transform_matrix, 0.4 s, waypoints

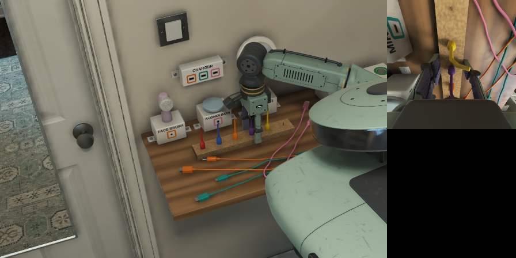R 683 -50 25, 0 0 -100, -99 10 0, 47. Base. Camera -370 500 1012, 73 -26 -63, -40 -91 -9
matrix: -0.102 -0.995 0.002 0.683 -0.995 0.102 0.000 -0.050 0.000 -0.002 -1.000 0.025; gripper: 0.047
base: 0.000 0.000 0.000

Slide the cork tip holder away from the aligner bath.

matrix: -0.102 -0.995 0.001 0.681 -0.995 0.102 0.000 -0.050 0.000 -0.001 -1.000 0.025; gripper: 0.060
